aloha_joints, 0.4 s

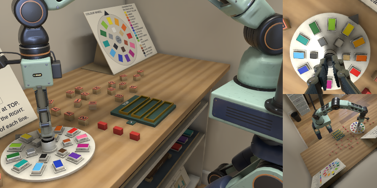R joints -45 49 22 73 -19 62 10, 355 514 76, 0 1 -100, 86 -51 0, 12. Torso joints 302. Base. Camera -229 817 435, 61 -69 -40, -75 -66 0
[-0.780, 0.848, 0.388, 1.272, -0.324, 1.076, 0.167, 0.09, 0.302, 0.000, 0.000, 0.000]

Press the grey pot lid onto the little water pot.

[-0.783, 0.858, 0.386, 1.273, -0.327, 1.065, 0.170, 0.05, 0.302, 0.000, 0.000, 0.000]
